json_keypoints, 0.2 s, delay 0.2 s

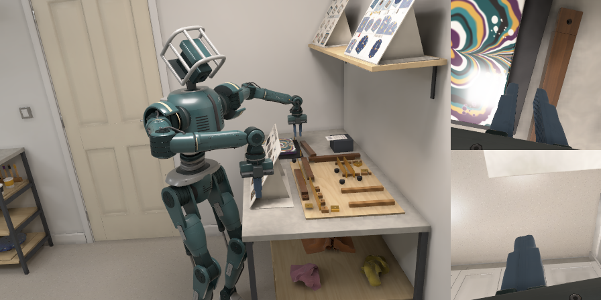R 500 -201 202, 5 -7 -100, 71 71 -1, 0. L 132 730 101, 1 0 -100, 80 60 0, 19. Base. Camera 1183 -1100 770, -63 70 -33, 76 64 -11
{"right": {"points": [494.6, -192.6, 321.5, 493.1, -207.7, 202.1, 507.3, -193.6, 201.8]}, "left": {"points": [131.7, 730.1, 221.3, 148.0, 741.6, 101.4, 116.7, 717.9, 101.3]}, "base": [0.0, 0.0, 0.000]}

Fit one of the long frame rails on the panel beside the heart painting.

{"right": {"points": [494.8, -192.8, 321.3, 493.0, -208.4, 201.9, 507.9, -193.4, 201.6]}, "left": {"points": [142.0, 726.6, 218.5, 169.2, 745.9, 98.6, 116.4, 705.9, 98.5]}, "base": [-0.1, 0.2, 0.000]}
